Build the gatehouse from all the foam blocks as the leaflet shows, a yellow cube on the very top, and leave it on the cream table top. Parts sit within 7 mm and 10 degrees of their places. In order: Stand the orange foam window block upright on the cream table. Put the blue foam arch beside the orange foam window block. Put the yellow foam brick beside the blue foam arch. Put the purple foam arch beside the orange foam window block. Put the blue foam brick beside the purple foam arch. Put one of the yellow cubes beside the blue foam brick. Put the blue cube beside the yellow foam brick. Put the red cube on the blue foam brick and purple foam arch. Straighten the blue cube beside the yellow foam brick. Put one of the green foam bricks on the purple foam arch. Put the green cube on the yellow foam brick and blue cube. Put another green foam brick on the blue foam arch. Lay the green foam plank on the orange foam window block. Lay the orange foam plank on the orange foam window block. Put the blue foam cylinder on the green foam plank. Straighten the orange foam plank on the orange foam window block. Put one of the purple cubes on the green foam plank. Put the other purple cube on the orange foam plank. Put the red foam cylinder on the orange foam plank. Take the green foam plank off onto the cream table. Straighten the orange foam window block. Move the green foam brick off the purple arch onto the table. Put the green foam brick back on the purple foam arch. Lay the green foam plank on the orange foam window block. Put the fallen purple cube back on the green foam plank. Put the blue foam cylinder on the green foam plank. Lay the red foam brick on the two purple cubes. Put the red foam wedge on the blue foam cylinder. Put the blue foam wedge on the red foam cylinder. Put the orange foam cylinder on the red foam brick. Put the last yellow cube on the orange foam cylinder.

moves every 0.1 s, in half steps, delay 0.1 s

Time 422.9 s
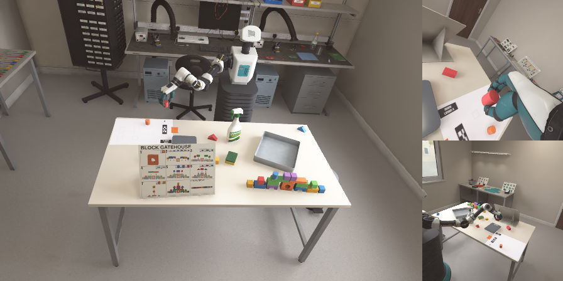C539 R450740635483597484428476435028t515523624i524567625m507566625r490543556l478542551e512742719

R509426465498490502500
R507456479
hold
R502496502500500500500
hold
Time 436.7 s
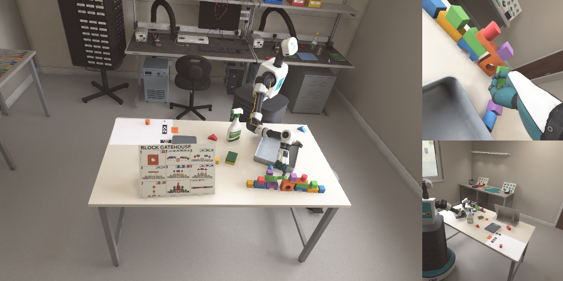C539 R636803558474596494499493400000t533578595i529610621m505540564r490538559l478538555e607785649

R528490511
R534482512
R527452510
R518420507503502500500
R506392505504502499500
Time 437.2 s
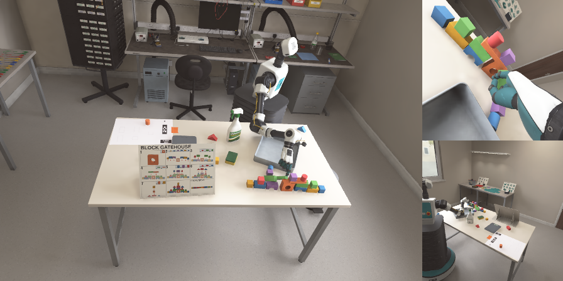C539 R642797559474596493499493400000t533578595i529610621m505540564r490538559l478538555e615785648

R505378506507502500500
R505372514507502500500
R509372518507502500500
R510388520506502501500
R508410517506502501500
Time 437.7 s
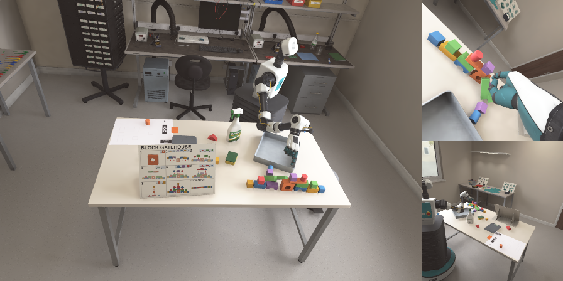C539 R644767562475597499497499400000t533578595i529610621m505540564r490538559l478538555e627772639

R504446512
hold
hold
hold
hold
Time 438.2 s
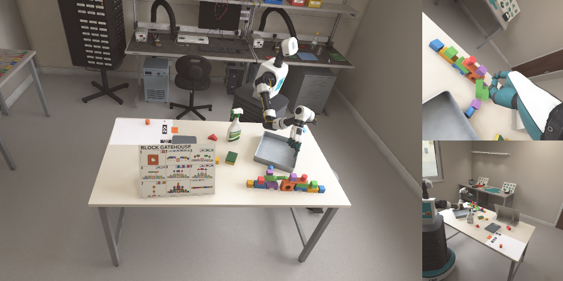C539 R644761563474597501496500400000t533578595i529610621m505540564r490538559l478538555e631768637

hold
R501496502
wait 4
Rt500494507i499499500m500499504
Rt497473523i497498502m500499522r500500501
Rt491439531i496497502m500526552r500500502l500500501
